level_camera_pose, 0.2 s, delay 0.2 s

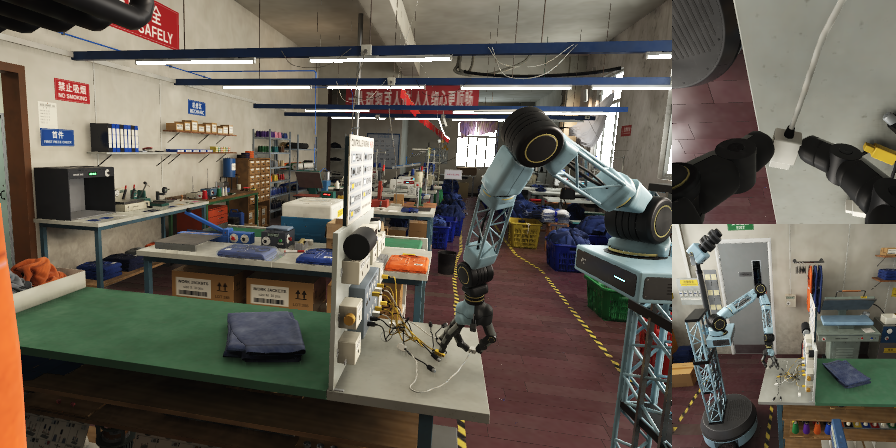R 465 622 1481, 12 96 25, -94 3 34, 17, tips 0 -20 175, 30 96 176, 0 21 177, -30 103 173. Base. Camera 702, 0 15 99, 100 -3 0
R616655620512596525406503534017t500500500i500500500m500500500r500500500 B500500500

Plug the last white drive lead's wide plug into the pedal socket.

R609642608509596527404501530002t500513495i500499500m500481493r500505497
